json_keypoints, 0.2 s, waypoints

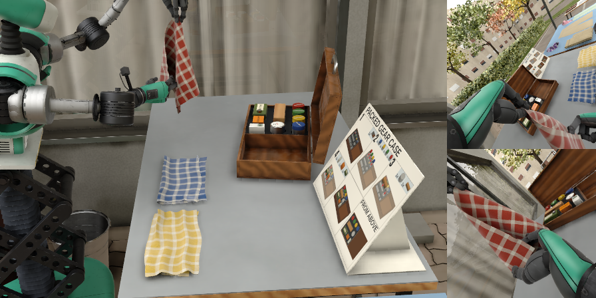R 502 212 1018, 29 96 -3, 96 -29 0, 36, tips 15 21 124, 24 73 125, 6 72 125, -10 40 66, -21 39 60. L 572 206 1234, 17 -25 -95, -56 77 -30, 0, tips 12 -41 125, 24 -47 125, 6 -51 126, -10 -43 56, -22 -42 51. Base. Camera 368 -1677 1702, 16 87 -46, 98 -20 -3
{"right": {"points": [467.8, 97.6, 1021.1, 475.1, 220.6, 1017.5, 529.1, 204.4, 1017.7], "thumb": [15.1, 21.2, 124.3], "index": [23.8, 72.7, 125.3], "middle": [6.4, 72.5, 124.7], "ring": [-9.9, 39.9, 65.8], "little": [-21.5, 38.7, 59.7]}, "left": {"points": [551.6, 235.6, 1348.4, 566.8, 213.6, 1231.0, 578.1, 198.3, 1237.1], "thumb": [11.9, -40.7, 125.0], "index": [23.9, -47.5, 124.8], "middle": [6.2, -51.1, 126.2], "ring": [-10.1, -42.8, 56.0], "little": [-21.9, -41.8, 50.7]}, "base": [0.0, 0.0, 0.000]}

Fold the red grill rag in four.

{"right": {"points": [467.6, 97.6, 1020.9, 475.0, 220.6, 1017.3, 529.0, 204.4, 1017.5], "thumb": [15.3, 21.1, 124.3], "middle": [6.5, 72.9, 124.8], "ring": [-9.9, 39.9, 65.6], "little": [-21.1, 39.2, 59.6]}, "left": {"points": [551.6, 235.5, 1348.5, 566.8, 213.6, 1231.1, 578.1, 198.2, 1237.2], "thumb": [16.3, -58.0, 118.9], "index": [21.4, -41.0, 121.7], "middle": [5.4, -42.9, 121.7], "ring": [-10.2, -43.0, 55.9], "little": [-21.6, -41.8, 50.6]}}
